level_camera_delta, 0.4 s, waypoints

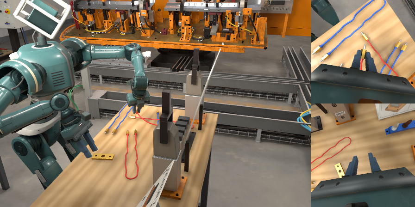R -241 585 844, 43 89 -14, -30 0 -95, 32. L -110 659 1312, -17 90 41, 93 0 38, 15. Base. Camera 739, -1 43 90, 100 2 0

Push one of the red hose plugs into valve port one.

R500501500 L527493479500569500485 B500500500
